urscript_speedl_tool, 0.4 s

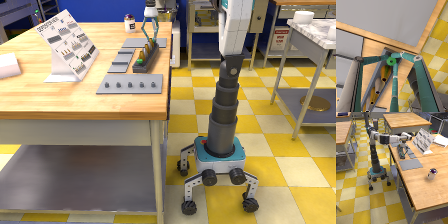R -105 470 1502, 0 100 0, 97 -1 -24, 23, tips 0 -19 198, 15 -5 198, -7 18 198. Base. Camera 1438, -1 56 83, 100 2 0

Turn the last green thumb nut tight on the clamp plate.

speedl(in_tool([-0.002, 0.004, -0.131, 0.00, 0.00, 0.00]), a=5)
rq_move(217)
set_thumb([0.000, -0.006, -0.001])
set_index([0.008, 0.002, 0.000])
set_middle([-0.007, 0.003, 0.001])
set_base([0.000, 0.001, 0.000])
